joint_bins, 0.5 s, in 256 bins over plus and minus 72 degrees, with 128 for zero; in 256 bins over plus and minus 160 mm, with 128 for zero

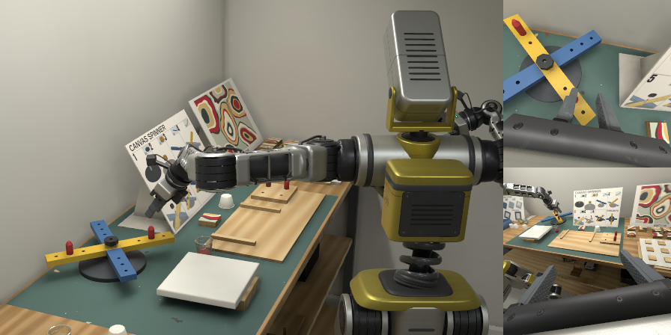R joints 45 38 -18 94 -67 87 -57, 465 -140 275, 0 94 -34, 99 4 11, 110. L joints 79 127 -93 117 -123 58 68, 213 652 136, 25 53 -81, 91 -43 0, 32. Torso joints 390. Base. Camera -1421 424 877, 94 -2 -35, -2 -100 1

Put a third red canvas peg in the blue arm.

128 128 128 128 128 128 128 255 125 103 133 135 121 137 139 75 128 128 128 128
